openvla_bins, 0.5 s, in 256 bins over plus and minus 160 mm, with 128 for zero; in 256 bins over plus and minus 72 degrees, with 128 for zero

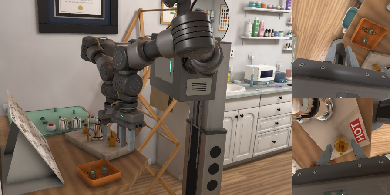R -148 170 1259, -3 97 24, 87 -9 48, 54. L -65 157 964, -3 97 24, -71 -19 68, 28. Base. Camera 550, 3 -97 -24

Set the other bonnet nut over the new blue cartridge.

123 63 122 129 96 120 125 128 128 128 128 128 128 66 128 128 128
